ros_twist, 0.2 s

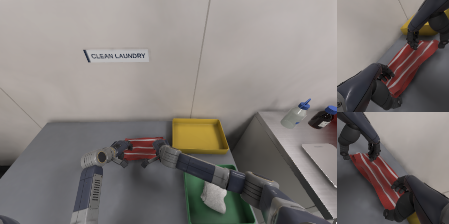R 489 54 28, 11 4 -99, 92 39 11, 60, tips 15 9 124, 21 84 125, 4 84 125, -13 85 122, -28 87 109. L 483 224 28, 10 -4 -99, -95 29 -11, 60, tips 15 -10 124, 21 -84 125, 4 -85 125, -13 -84 122, -27 -87 109. Base. Head 0 44. Camera 115 0 707, 72 0 -69, 0 -100 0

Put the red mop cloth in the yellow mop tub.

right_twist: {linear: {x: 0.001, y: 0.000, z: -0.043}, angular: {x: 0.00, y: 0.00, z: 0.00}}
right_gripper: {position: 0.060}
right_thumb: {thumb_x: 0.000, thumb_y: 0.000, thumb_z: 0.000}
right_index: {index_x: 0.000, index_y: 0.000, index_z: 0.000}
right_middle: {middle_x: 0.000, middle_y: 0.000, middle_z: 0.000}
right_ring: {ring_x: 0.000, ring_y: 0.000, ring_z: 0.000}
right_little: {little_x: 0.000, little_y: 0.000, little_z: 0.000}
left_twist: {linear: {x: -0.004, y: 0.000, z: -0.041}, angular: {x: 0.00, y: 0.00, z: 0.00}}
left_gripper: {position: 0.060}
left_thumb: {thumb_x: 0.000, thumb_y: 0.000, thumb_z: 0.000}
left_index: {index_x: 0.000, index_y: 0.000, index_z: 0.000}
left_middle: {middle_x: 0.000, middle_y: 0.000, middle_z: 0.000}
left_ring: {ring_x: 0.000, ring_y: 0.000, ring_z: 0.000}
left_little: {little_x: 0.000, little_y: 0.000, little_z: 0.000}
cmd_vel: {linear: {x: 0.000, y: 0.000}, angular: {z: 0.00}}
head: {pan: 0.00, tilt: 0.00}
